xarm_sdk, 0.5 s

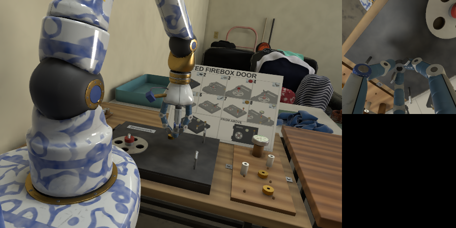R 376 -117 112, 1 -1 -100, 96 29 0, 15, tips 0 -15 146, 14 9 146, -12 8 147. Camera -272 -256 414, 91 22 -35, 27 -96 9
arm.set_servo_cartesian([376.5, -117.0, 111.5, 179.8, 0.7, 107.1])
arm.set_gripper_position(91)
arm.move_thumb(0.0, -15.5, 146.5)
arm.move_index(14.3, 9.1, 146.4)
arm.move_middle(-12.4, 7.5, 146.5)

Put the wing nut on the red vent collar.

arm.set_servo_cartesian([392.7, -2.8, 109.0, 179.9, 0.5, 163.6])
arm.set_gripper_position(3)
arm.move_thumb(0.0, -2.4, 139.8)
arm.move_index(-1.2, -2.4, 136.4)
arm.move_middle(3.8, -1.9, 136.7)
